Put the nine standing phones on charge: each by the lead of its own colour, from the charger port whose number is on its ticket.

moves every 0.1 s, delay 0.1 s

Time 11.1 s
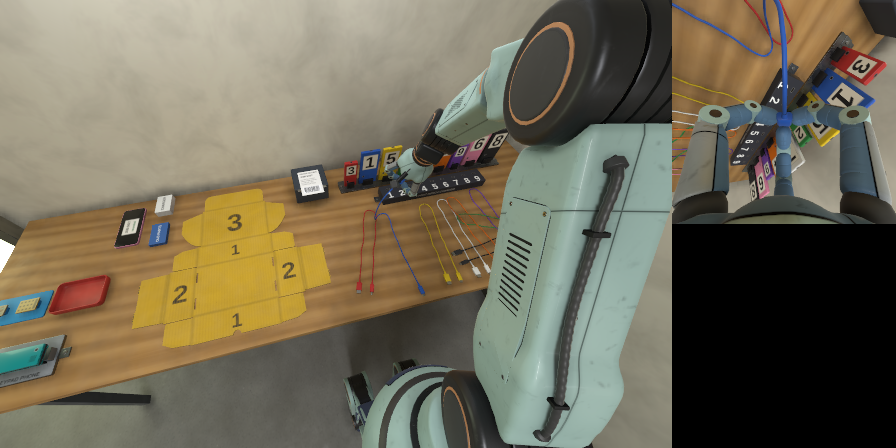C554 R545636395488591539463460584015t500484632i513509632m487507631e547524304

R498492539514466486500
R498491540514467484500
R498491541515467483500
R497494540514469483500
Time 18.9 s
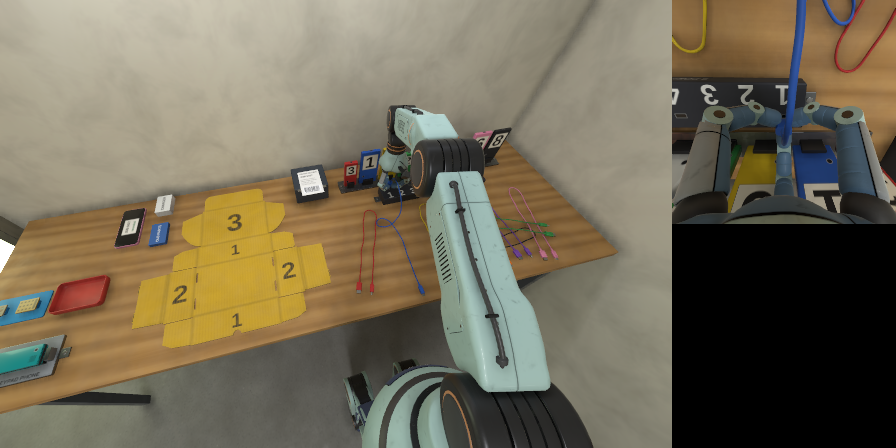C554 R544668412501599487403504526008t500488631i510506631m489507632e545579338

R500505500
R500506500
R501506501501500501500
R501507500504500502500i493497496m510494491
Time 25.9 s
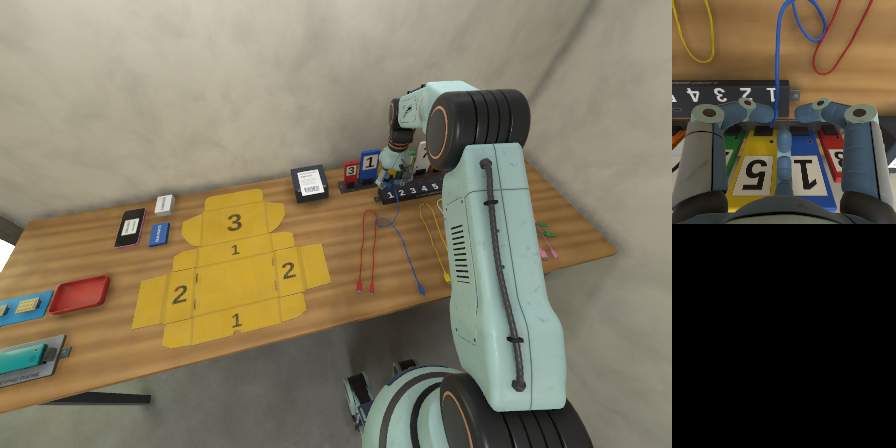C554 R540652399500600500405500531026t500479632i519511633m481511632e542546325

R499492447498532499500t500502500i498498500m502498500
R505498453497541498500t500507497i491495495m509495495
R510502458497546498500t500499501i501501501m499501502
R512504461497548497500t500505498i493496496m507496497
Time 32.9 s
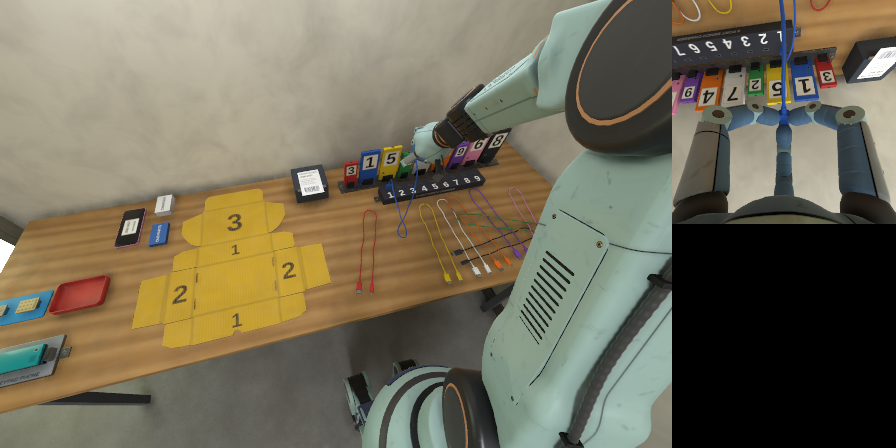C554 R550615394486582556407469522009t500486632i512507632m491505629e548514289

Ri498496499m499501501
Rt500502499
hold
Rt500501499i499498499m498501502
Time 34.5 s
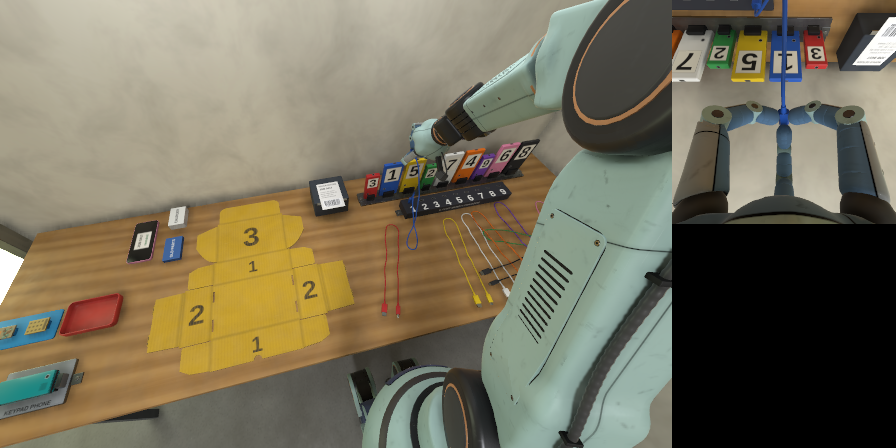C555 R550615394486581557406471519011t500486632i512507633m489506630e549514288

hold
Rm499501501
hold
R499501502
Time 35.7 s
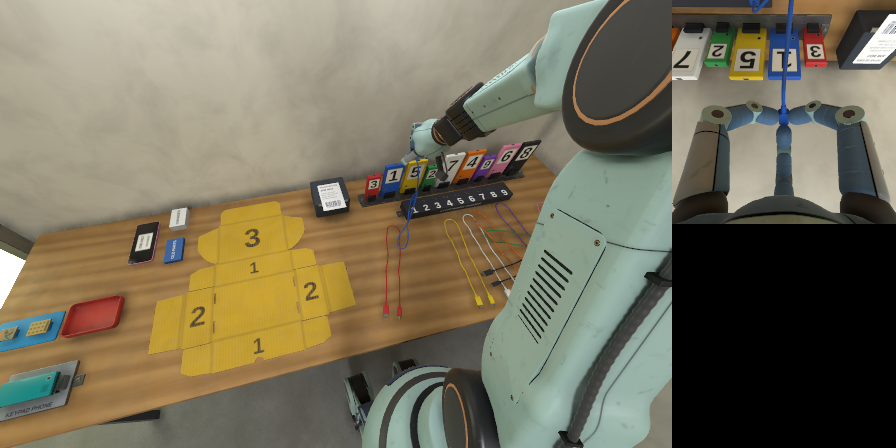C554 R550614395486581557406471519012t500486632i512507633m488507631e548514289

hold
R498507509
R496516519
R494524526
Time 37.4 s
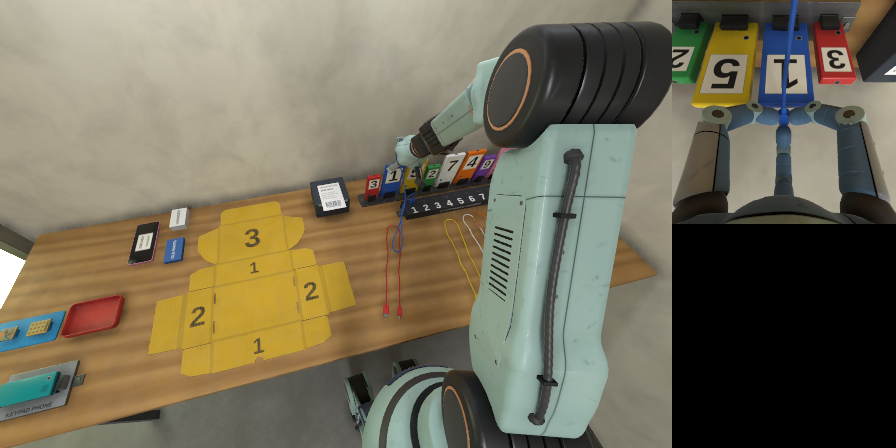C554 R546637412486581557406471519012t500486632i512507633m488507631e549530311

R498503500490499501500i498497498m502500499
R499505500487500498500t500503499i497497498m502499499
R500505500488500495500
R501505499492501495500
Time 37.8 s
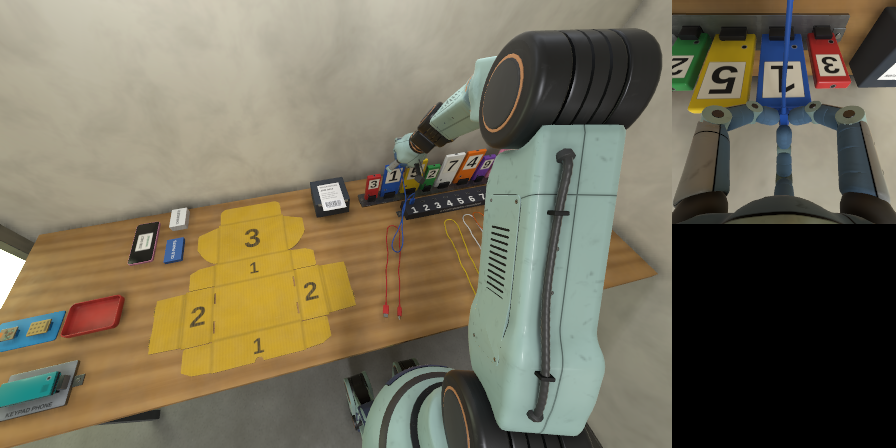C554 R545638411487588545406475522011t500486632i512507632m489506630e548533314

R501505499496501497500
R500505500
R499505500t500502499i498498499
R500504499500500499500t500501500i499499500
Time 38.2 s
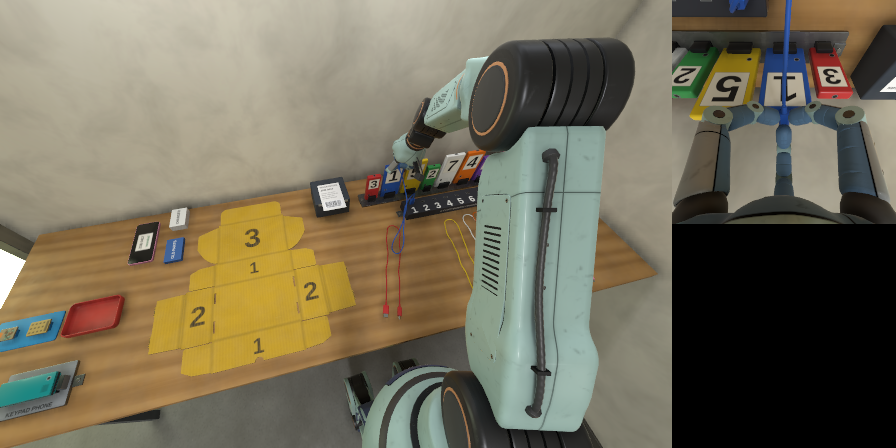C554 R546640411491591540405480524010t500486633i512507633m490506629e548534316

R500504499501501497500t500499500i501501500m499501501
R500505499504502493500t500497500i503501500m496502502
R499504499507503490500
R499503500510503491500
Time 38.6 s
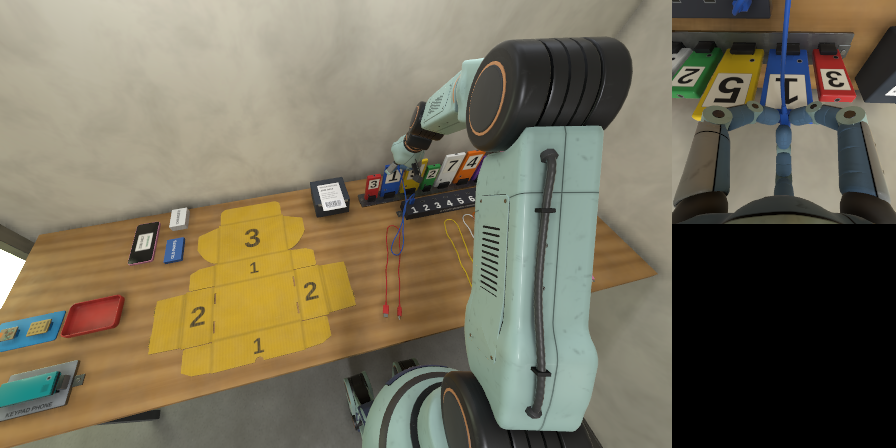C554 R546641411500589546404487525013t500484633i514509633m489505627e545533314

R500503501512502493500t500499500
R502503501511501496500m497503504
R499504501509499500500
R498505500508497507500
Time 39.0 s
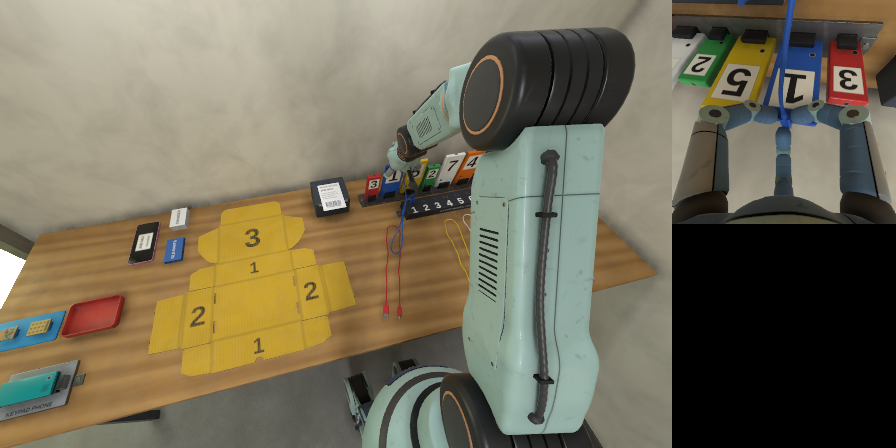C554 R547641411506581558404489525016t500483633i514509633m487507628e544531313

R500505500509496511500m498503504
R502504501507495513500m500502504
R502504501505495514500i499499499m497503504
R500504500505496511500t500503498i496497497m501499500
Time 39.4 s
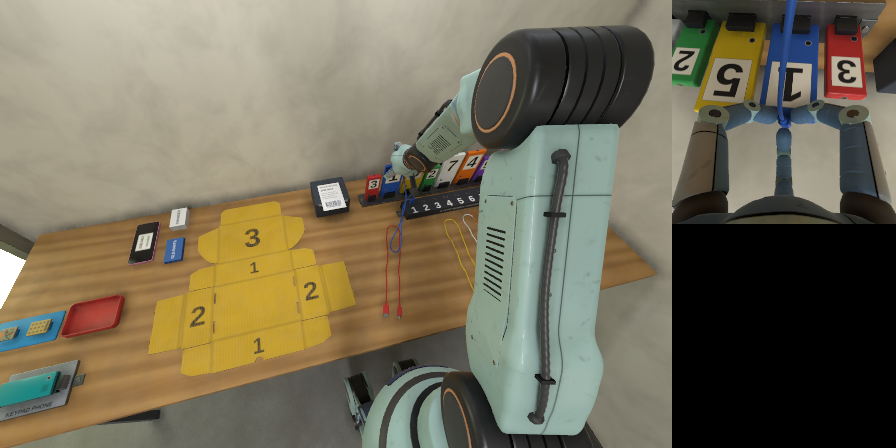C554 R546641412490574567406471517018t500483633i514509633m484509631e548531313

R499504500507498506500t500504498i495497497m503498499
R500502501506500502500m504497498
R501500501503500500500
hold
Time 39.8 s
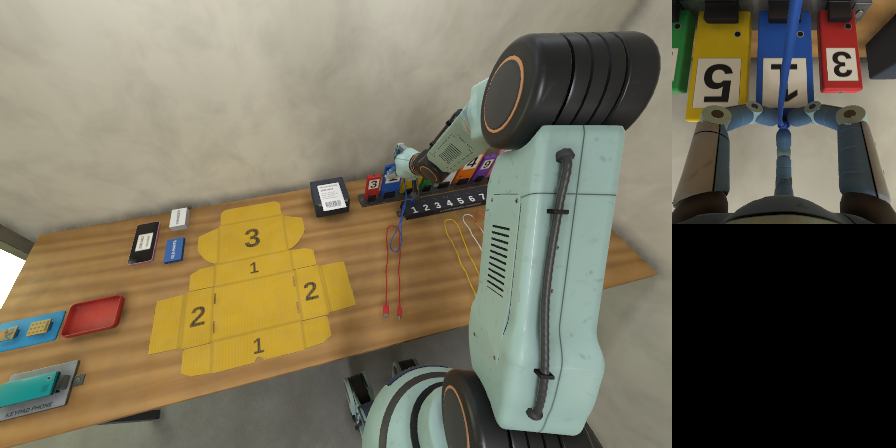C554 R546641412483567572408463512014t500486631i511506631m483509632e550532314

R500499500
R500499500t500502499i497498498m504498498
R500499500t500503499i495497498m504498498
hold
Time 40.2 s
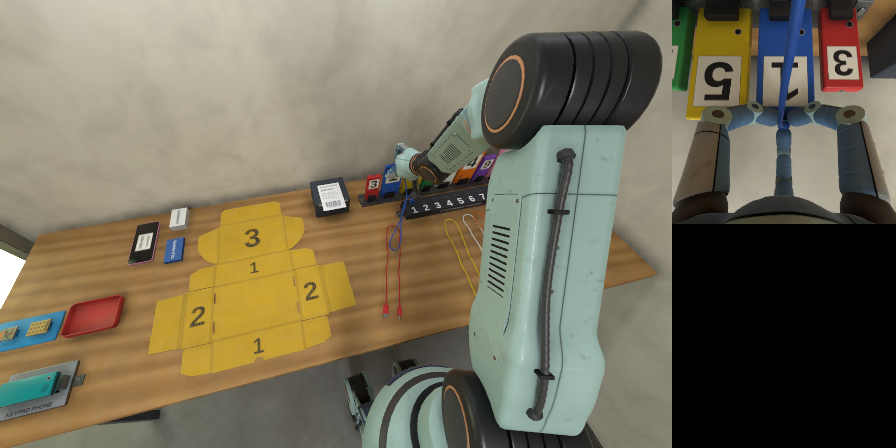C554 R546641412482567572408463512011t500487631i511506631m486508631e550532313

Rt500503499
Rt500503499m504498499
hold
Ri497498498
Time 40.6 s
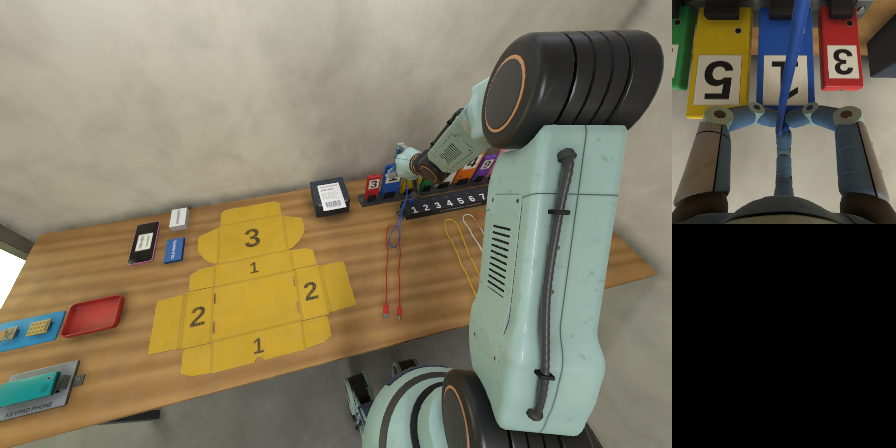C554 R546641412482567572408463512009t500489631i509505630m486508631e550532313

Ri496497497m505497497
R500498501499501498500t500505496i492495494m509495494
R500492501499502496500t500506496m510494494
R499489501495503491500t500507496i491495494m510494494
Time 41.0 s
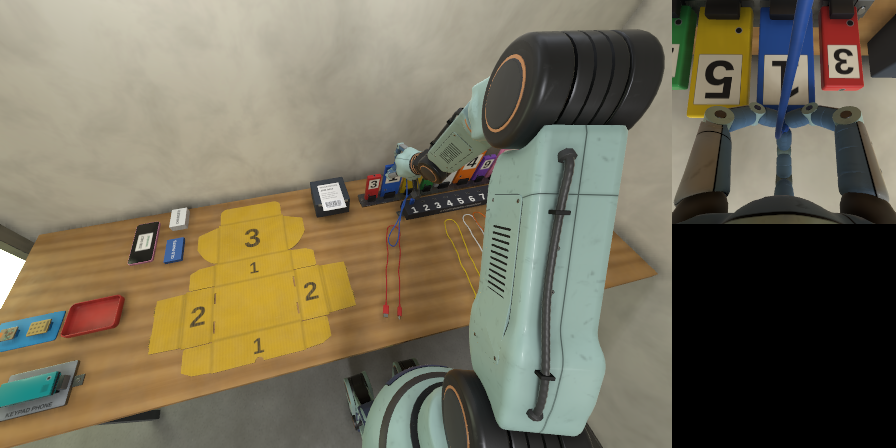C554 R546640412485568572407465513006t500490630i508504629m487507630e549530312

R498489501489505484500t500505498i493496496m508496496
R498490504484508481500t500506497i491495494m510495494
R498493504480508483500t500508495i490494492m511494492
R497494503476507487500i489494491m512493491
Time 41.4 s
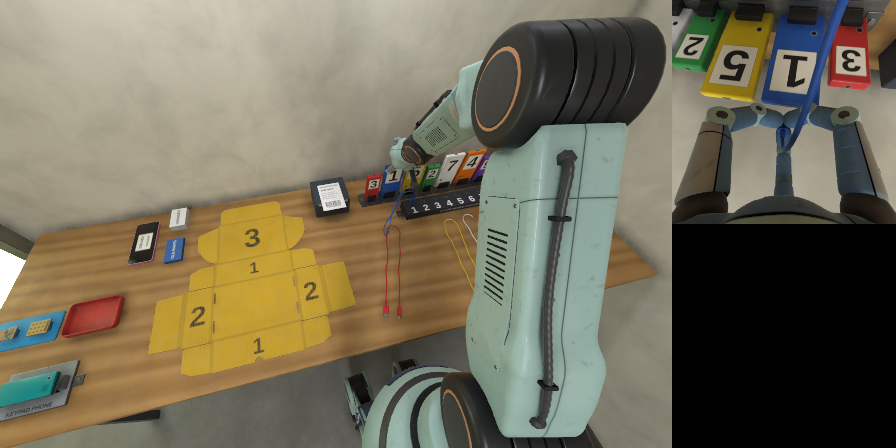C554 R546636413507580559404490525005t500490630i508504630m488507631e542530311

R498494503474506493500i488494490m513493490
R499494504474505498500t500508494
R499496504474503505500t500507495i490494491m511494491
R500496503475500510500t500508495i489494491m512493491
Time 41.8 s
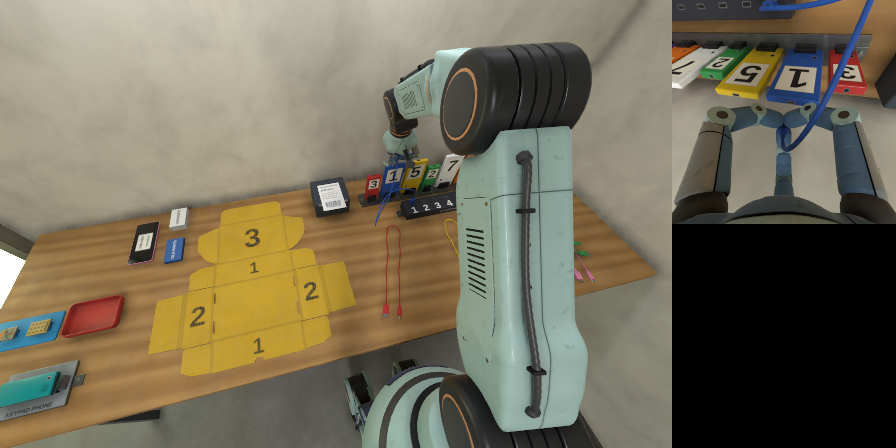C554 R546634413518595525406509533005t500490630i508504630m487507631e541541321

R501496502477498513500t500508494i488494490m513493490
R501497501484497511500
R501499501493498506500
Rt500507495i490494491m512493491
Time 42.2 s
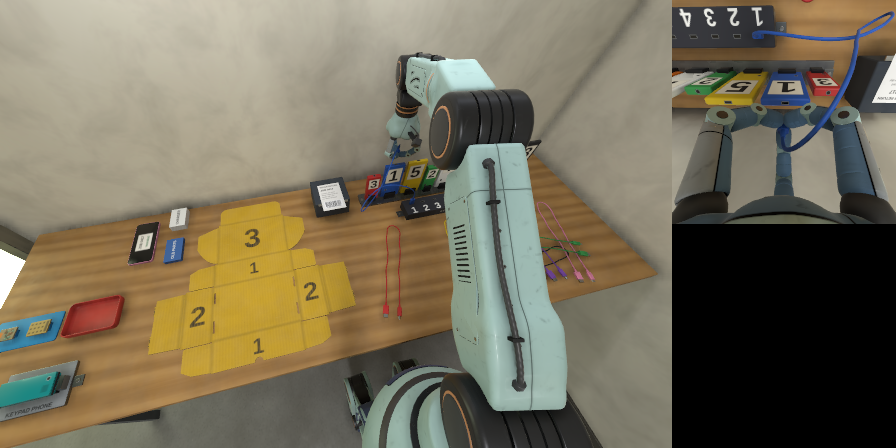C554 R545632413502600497404502528005t500491630i508504630m487507631e545555330

R501500499t500505497i492496494m509495494
hold
hold
hold
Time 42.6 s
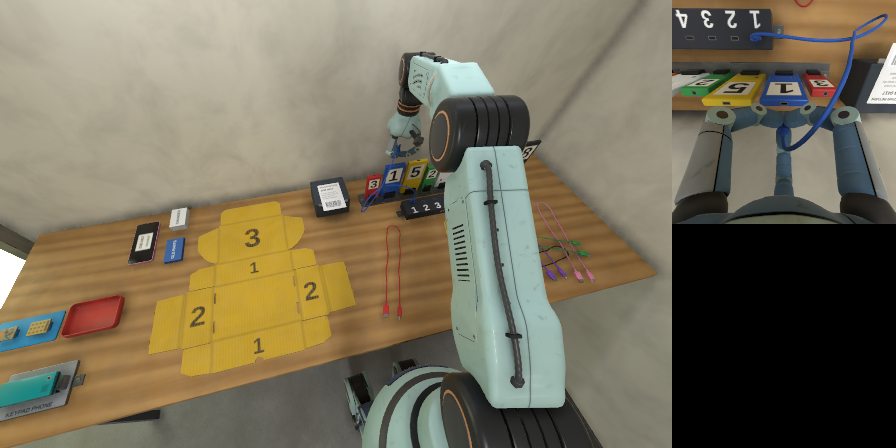C554 R545632413501600497404502528005t500490631i508504630m487507631e545555330

R500500500499491500500
R500500500499483500500
R500500500500480500500
R500500500500482500500
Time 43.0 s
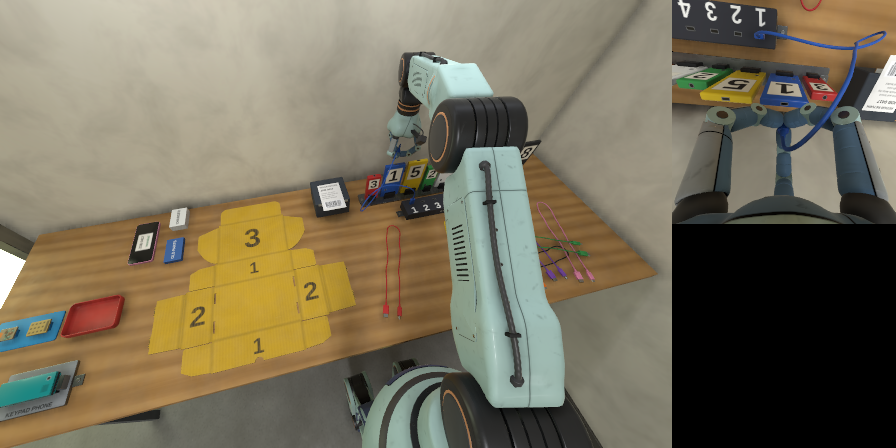C554 R545632413502600497400502508005t500490631i508504630m487507631e545555330

R500500500500489500500t500506497i491496494m510494493
hold
hold
hold
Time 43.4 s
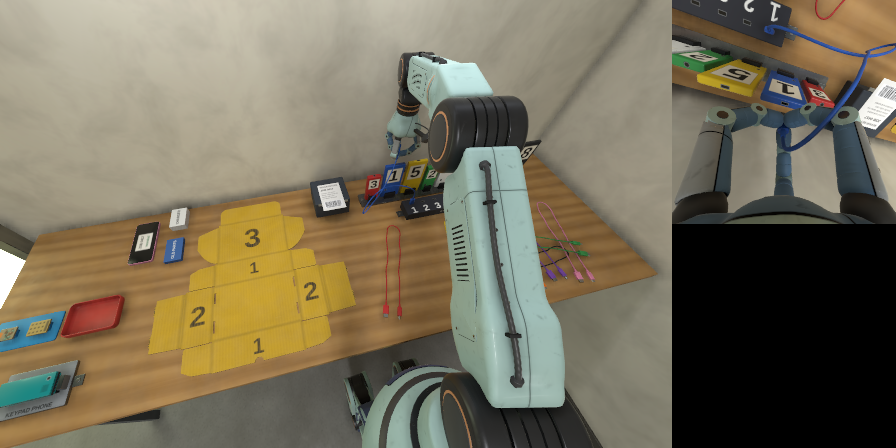C554 R545632413502600497400502498005t500491631i508504631m487507632e545555330

hold
R500505497504511501500
R501510495507521503500
R501509495507521503500t500507496i490495493m512494492
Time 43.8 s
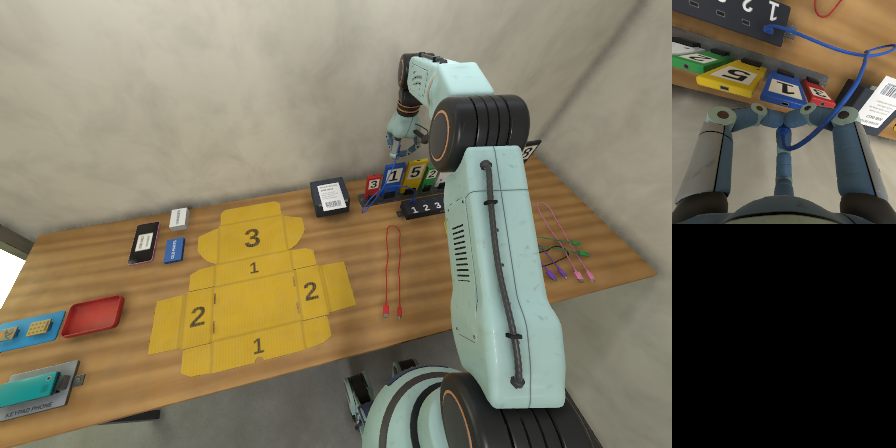C554 R545634413501600500400501509005t500491631i508504631m487507632e546550327

R501508498505515502500i491495494m511494493
R500508500503508501500i491495493
R499507501
R499508501
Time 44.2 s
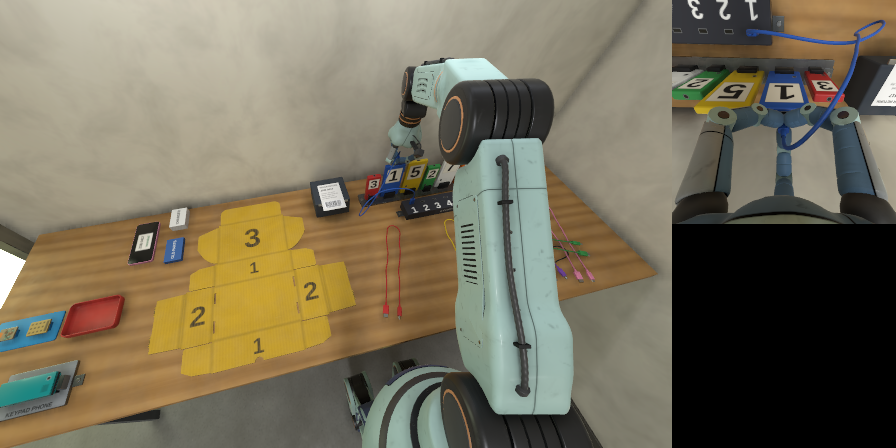C554 R546637412499600507404497528005t500491631i508504631m488507632e546548326

R500510500i490495492m511493491
R500509500t500508495i488495492m513492491
R500507500t500509494i487495491m515491489
Rt500509493i487495490
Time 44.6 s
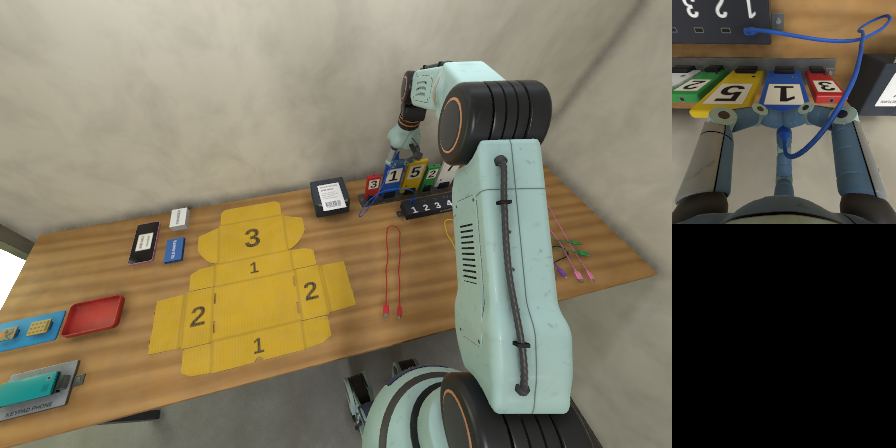C554 R545639412499600507404497528004t500492631i508501630m488508631e546548326

Rt500509494
hold
hold
hold
Ri486496490
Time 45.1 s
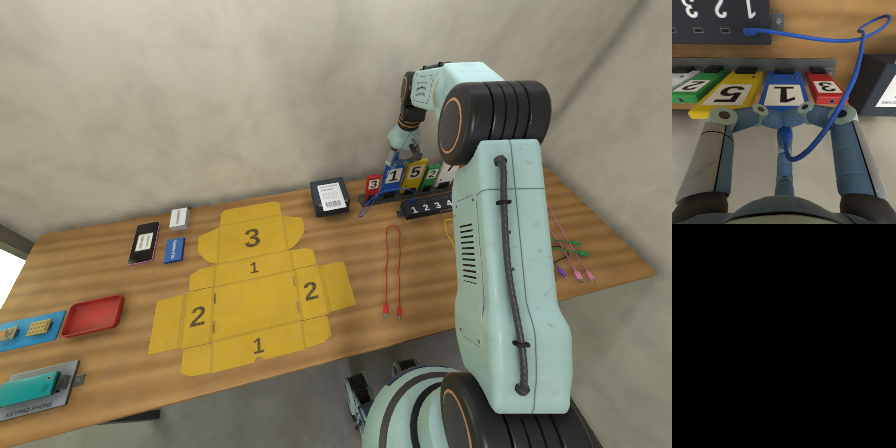C554 R546639412499600507404497528003t500492630i508501630m488508631e546548327

hold
hold
hold
Rt500509494
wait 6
R500500500
R501498500
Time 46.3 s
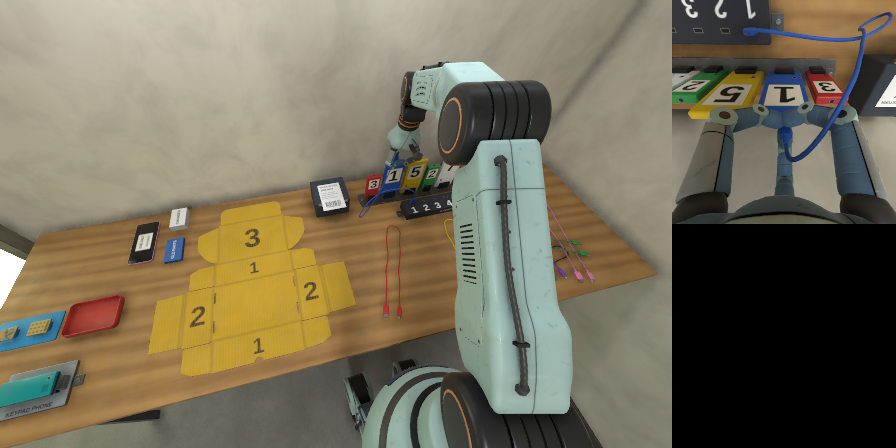C554 R546639412499600507404497528003t500492631i508501630m488508631e546548326

R501497499m515490489
R502496497t500506496i490498494m511492493
hold
hold
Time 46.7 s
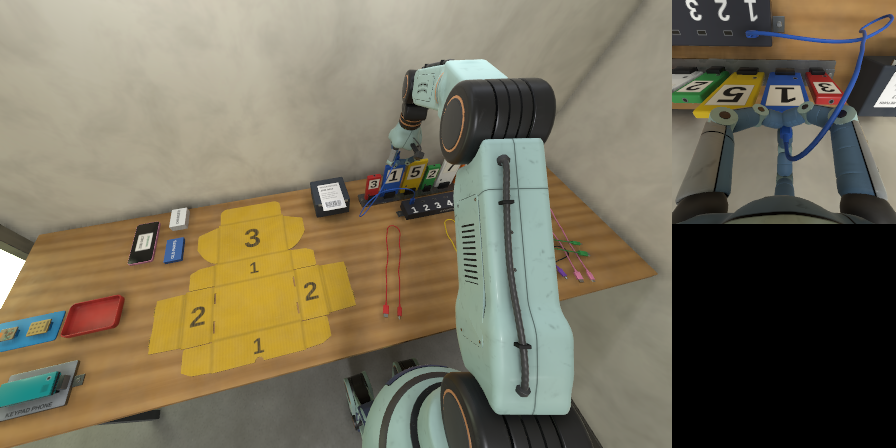C554 R546638411499600507404497527003t500492631i508501631m489508632e546547326

hold
Rt500507496
hold
hold
